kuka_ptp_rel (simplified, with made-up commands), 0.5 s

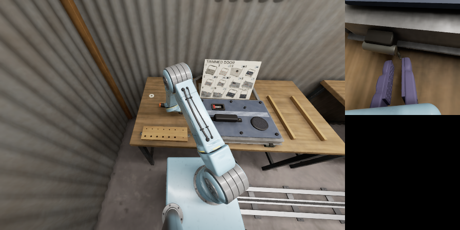R joints -27 59 -5 108 -87 60 -34, 547 46 32, 24 -76 -61, -95 -30 0, 14. Torso joints 565. Base. Head 0 55. Camera 12 185 741, 57 0 -82, 0 -100 0

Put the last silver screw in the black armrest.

PTP_REL {A1 0.82, A2 1.30, A3 -0.56, A4 -0.41, A5 -1.01, A6 -1.22, A7 1.22}
